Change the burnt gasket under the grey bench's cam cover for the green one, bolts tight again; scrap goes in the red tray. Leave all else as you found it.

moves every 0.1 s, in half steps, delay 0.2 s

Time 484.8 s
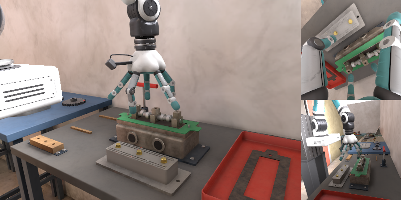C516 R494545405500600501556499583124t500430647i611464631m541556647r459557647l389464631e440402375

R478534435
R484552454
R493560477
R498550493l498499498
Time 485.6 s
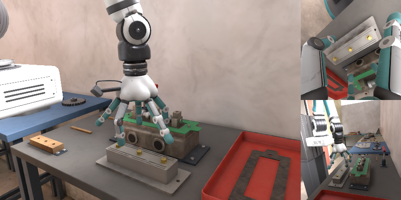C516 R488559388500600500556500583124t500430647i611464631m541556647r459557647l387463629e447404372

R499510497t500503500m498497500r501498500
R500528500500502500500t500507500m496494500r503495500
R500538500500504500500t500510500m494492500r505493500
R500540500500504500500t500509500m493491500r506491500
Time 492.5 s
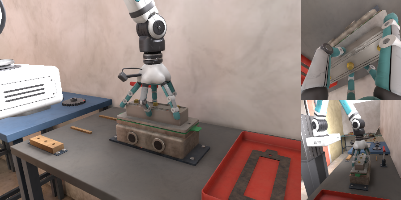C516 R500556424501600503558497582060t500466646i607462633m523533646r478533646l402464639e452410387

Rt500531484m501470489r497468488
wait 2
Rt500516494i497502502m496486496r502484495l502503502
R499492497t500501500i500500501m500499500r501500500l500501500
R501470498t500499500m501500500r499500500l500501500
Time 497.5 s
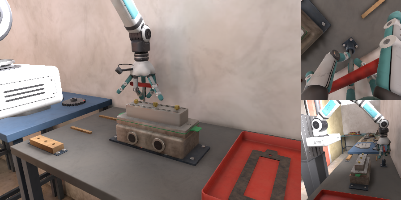C516 R489559482501600503559497581016t500485646i612463630m509513647r490514647l388464630e449427417

Rt500504500m497496500r503496500
Rt500504500m497495500r503496500
Rt500499500m499499499r503495500
Rt500504498m497496497r503496498
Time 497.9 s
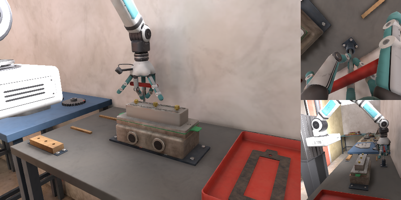C516 R489559482501600503559497581008t500488647i611464631m507509648r493510647l388464630e449427417

Rt500513492i499500501m492490492r507491493l502501502
Rt500520487i496501504m489486489r510488489l505502505
Rt500516490i493502506m491488491r508490491l508503507
R499492496i493503506l508502506
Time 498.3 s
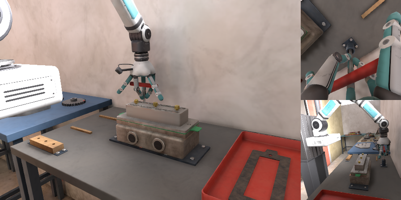C516 R489559482501600503559497581005t500489647i610464632m506508647r494508647l389464631e449427417

R499464496t500514491i494502505l507502505
R501434498i495502504l506502504
R501414498t500515491m491488491r508489492l506502504
R501410492t500517489m490486490r510488491l506502504
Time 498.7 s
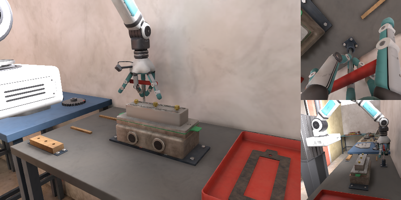C516 R489552482501600503559496581005t500490646i602467638m506508647r494508646l399467639e447424414

R507414468t500519487m489485488r511486489l506502504
R512422441t500520486m488484487r511485488
R515430420i499500500
R518436411500498500500
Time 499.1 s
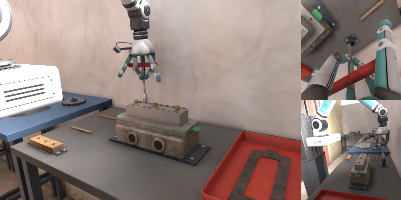C516 R490536478501600504559496581004t500490646i600468640m506508647r494508646l405469643e444417407

R518444405498490499500
R519452401498480499500t500519487i496501502r512486488
R518462398498464499500i494502503
R520474395499448497500
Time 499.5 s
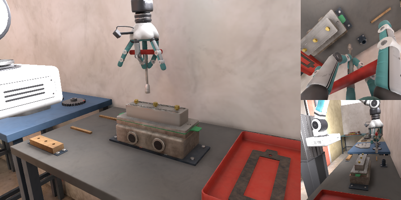C516 R494523458502600504555496584004t500490646i599468640m506508647r493508646l406470644e439407391

R519486396499434497500i495502503
R518494400497428497500i495502503
R517506415497434497500
R513518432498446499500
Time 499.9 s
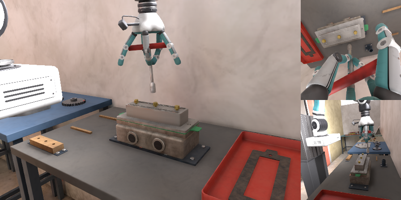C516 R498519436501600504515496599004t500490646i593470644m506508647r494508646l406470644e433401378

R507516460498468499500
R503506484498488499500
hold
hold
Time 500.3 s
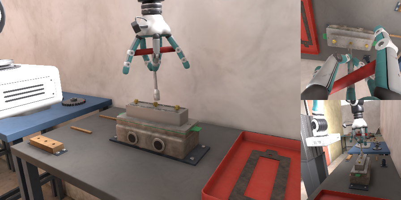C516 R501522424501600504482497598004t500490646i589471645m506508647r494508646l406470644e432400373

hold
hold
R496504499499496504500
R496510501499494508500
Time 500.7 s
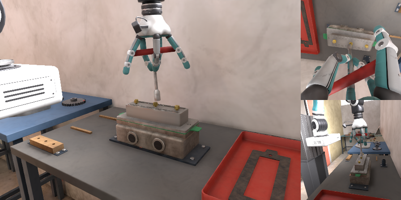C516 R501522424501600503482497598004t500490646i589471645m506508647r494508646l406470644e432400374

R498514499500506506500
R499514497499518504500
R499506497499514502500
hold
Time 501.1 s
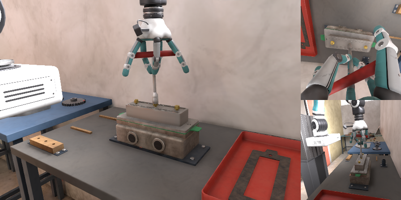C516 R500525424497600502484497599004t500490646i589471645m506508647r494508646l406470644e435401375

R499498497
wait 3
R499498497
R497500497
hold
hold
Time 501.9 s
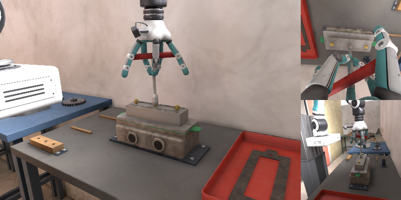C516 R500525424497600502488497599004t500490646i589471645m506508647r494508646l406470644e436401376

hold
R501494498501500498500t500510494m494492494r506492494
R501490498499502497500t500499500m500499500r500499500
R501486498m500501500r500501500
R501484498499500497500m500501500r500501500
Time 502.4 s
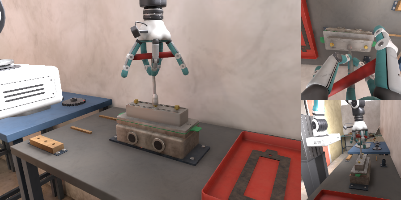C516 R500525424497600502488497599004t500490646i589471645m506508647r494508646l406470644e435401375

R501484496499500497500t500500499m500501499r500501499
R499482496499500497500r499501499
R499464497499500497500t500495499i502499499m503504499r497504499l499500499
R499444497t500490500i512496493m505507500r494508500l490497493
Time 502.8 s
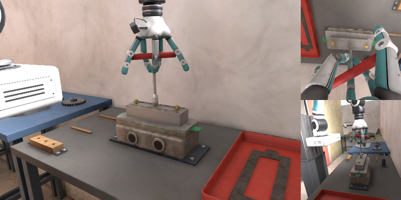C516 R500522424499600501489499599009t500488646i589471645m507510647r493510647l406470644e434401375

R499432497t500488500i513496492m507509500r493509500l489496492
R501432498t500488501i513496492m507510501r493510501l487496491
R501456498t500491501i512496491m506509501r494508501l489496491
Ri510496492m504506500l492497493
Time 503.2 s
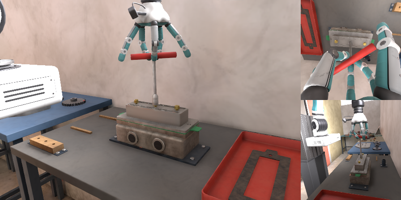C516 R500512424500600501489499599024t500479646i598468641m511515646r488516646l400467639e428399371

Ri507498494
R501500498i504499496l497499497
hold
Ri502499498
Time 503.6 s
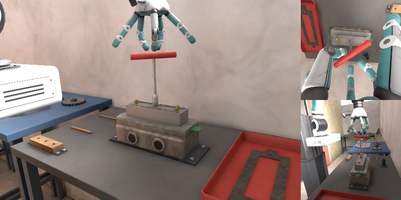C516 R500506424500600501489499599043t500470647i611464631m517523647r482524647l389464630e426398369

hold
R499498515t500504500i503499497m498497500r503497500
R495498545t500508500m496495500r505494500
R492508559t500510500m494492500r507491500
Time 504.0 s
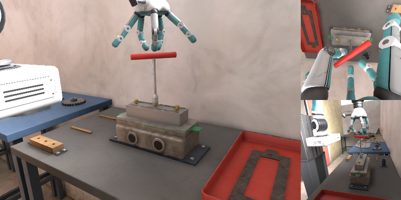C516 R500506424500600501489499599044t500470647i611464631m517524646r482524647l387463629e426398369

R495522551t500511500i501500499m493491500r507490500
R507526528500500500500t500506500m494492500r504495499
R528518499t500506500m497496500r504495499
R538508475500498500500t500503498m499498498r502497498
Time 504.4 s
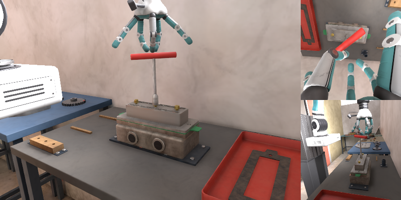C516 R499509434500600500489500599025t500480647i612464630m512517647r488517648l387463629e430400375

R536502462502494501500t500510495i496501503m496494496r506492496l503501503
R530498451503490499500t500501499i500499500m499499499r500499499l500500501
R523498438501490498500t500506498i498500502m496495498r503496498l502501502
R502498433498490499500t500509495i495502504m494492495r505493495l506502505
